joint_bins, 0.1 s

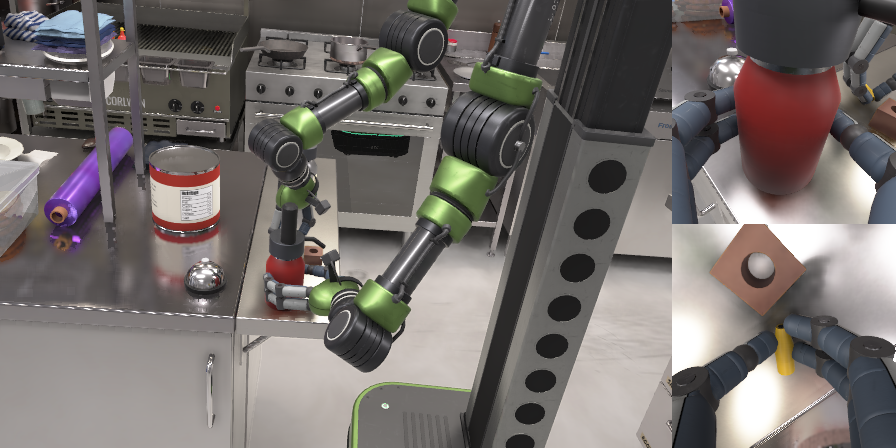R joints -41 24 45 -8 -105 -12, 417 52 21, 3 4 -100, 61 79 5, 6, tips 0 -13 144, 12 9 146, -12 12 146. L joints 43 5 39 59 -107 -47, 407 219 56, 75 -64 -17, -65 -76 0, 57, tips 0 38 145, 12 -37 146, -12 -37 146. Torso joints 818. Base. Camera 330 1110 652, 0 -88 -48, -99 -5 9

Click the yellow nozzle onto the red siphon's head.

126 124 138 127 122 132 0 128 128 128 128 128 128 128 128 128 128 128 128 128 128 128 85 128 128 128 128 128 128 128 128 128 128 128 128 128
